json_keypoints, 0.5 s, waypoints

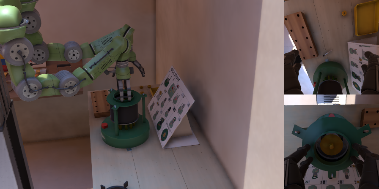R 508 -1 253, 0 0 -100, -2 100 0, 104, tips 19 -60 147, 18 60 147, -18 59 148, -18 -59 148. L 566 270 223, 0 0 -100, 98 -22 0, 126, tips 18 86 139, 18 -86 139, -18 -87 139, -18 86 139. Base. Camera 373 -1441 1034, 14 87 -48, 99 -17 -2
{"right": {"points": [507.4, -1.1, 373.2, 508.9, -63.3, 253.1, 506.9, 61.2, 253.2], "thumb": [18.8, -60.3, 147.4], "index": [18.4, 60.2, 147.5], "middle": [-18.4, 59.1, 147.6], "ring": [-18.4, -59.3, 147.5]}, "left": {"points": [566.4, 270.0, 342.6, 637.7, 254.3, 222.6, 495.2, 286.3, 222.6], "thumb": [18.3, 86.4, 139.2], "index": [18.4, -86.3, 139.1], "middle": [-18.4, -86.5, 139.1], "ring": [-18.4, 86.4, 139.0]}, "base": [0.0, 0.0, 0.000]}

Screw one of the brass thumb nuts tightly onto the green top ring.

{"right": {"points": [528.9, -80.6, 393.2, 557.3, -145.4, 273.5, 500.4, -17.1, 272.8], "thumb": [18.7, -68.3, 146.4], "index": [18.4, 67.9, 146.5], "middle": [-18.4, 66.9, 146.7], "ring": [-18.4, -67.4, 147.5]}, "left": {"points": [565.9, 269.9, 342.9, 637.3, 254.3, 222.9, 494.7, 286.3, 222.9], "thumb": [18.3, 86.5, 139.0], "index": [18.4, -87.0, 138.9], "middle": [-18.4, -87.1, 138.9], "ring": [-18.4, 86.3, 139.1]}}
